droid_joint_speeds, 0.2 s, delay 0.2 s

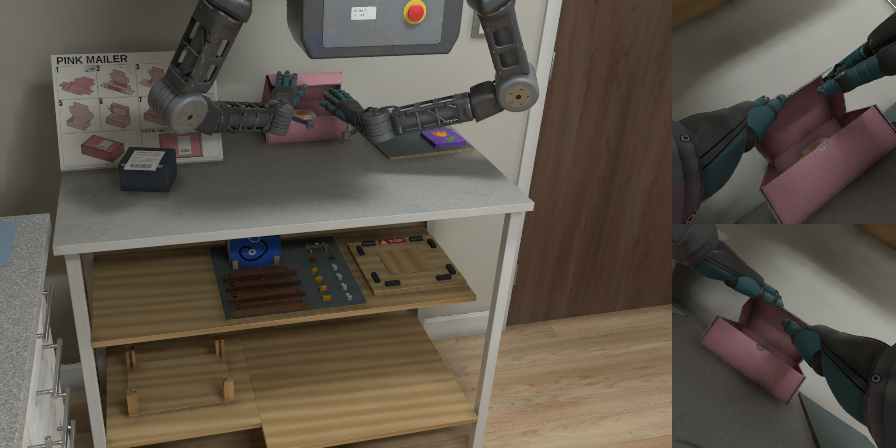R joints 6 34 -68 101 -71 -53 104, 425 -61 971, 65 12 -75, 73 14 67, 28, tips 56 104 74, 26 141 100, 5 153 102, -17 145 97. L joints 6 32 -57 98 -78 -38 107, 491 63 1002, 70 -20 -68, -65 19 -73, 31, tips 56 -104 74, 27 -144 94, 5 -154 100, -18 -148 94. Torso joints 754. Base. Camera -1503 495 1732, 85 -25 -47, -26 -96 4

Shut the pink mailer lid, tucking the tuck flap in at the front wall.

[0.53, 0.14, 0.19, 0.59, 1.73, -0.25, -1.17, 0.71, 0.000, 0.000, 0.000, 0.000, 0.000, 0.000, 0.000, 0.000, 0.000, 0.000, 0.000, 0.000, 0.00, 0.01, 0.01, 0.03, 0.03, 0.00, -0.03, 0.70, 0.000, 0.000, 0.000, 0.000, 0.006, 0.010, 0.000, 0.002, 0.006, 0.000, 0.000, 0.000, -0.007, 0.000, 0.000, 0.00]
